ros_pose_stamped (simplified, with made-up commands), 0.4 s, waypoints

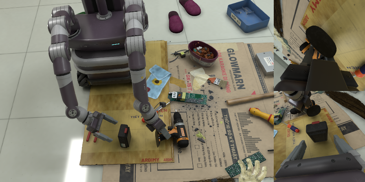R 579 41 110, 15 76 -64, 98 -19 0, 94. L 582 303 64, 19 46 -87, -77 -48 -42, 40. Camera 1331 279 1335, -63 -7 -77, -1 100 -9
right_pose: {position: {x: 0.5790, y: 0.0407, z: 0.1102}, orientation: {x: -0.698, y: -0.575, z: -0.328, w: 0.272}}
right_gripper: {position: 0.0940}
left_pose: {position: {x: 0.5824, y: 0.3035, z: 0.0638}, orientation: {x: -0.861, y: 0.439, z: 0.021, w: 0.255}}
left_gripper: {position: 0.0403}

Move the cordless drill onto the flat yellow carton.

right_pose: {position: {x: 0.5787, y: 0.0406, z: 0.1103}, orientation: {x: -0.698, y: -0.575, z: -0.329, w: 0.272}}
left_pose: {position: {x: 0.5814, y: 0.2995, z: 0.0470}, orientation: {x: -0.839, y: 0.432, z: 0.040, w: 0.330}}
left_gripper: {position: 0.0583}
